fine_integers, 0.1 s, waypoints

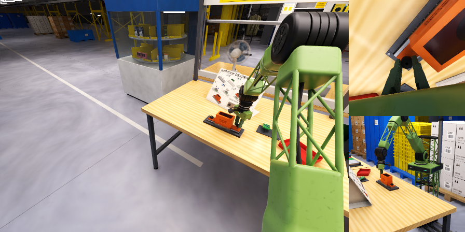R 872 98 49, 0 0 -100, 77 64 0, 25. Base. Camera 22 226 666, 76 29 -58, 35 -93 0
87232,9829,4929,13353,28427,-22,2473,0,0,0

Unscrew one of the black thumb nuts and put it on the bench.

86785,8519,9647,18056,25685,-18,0,-22,-48,-4
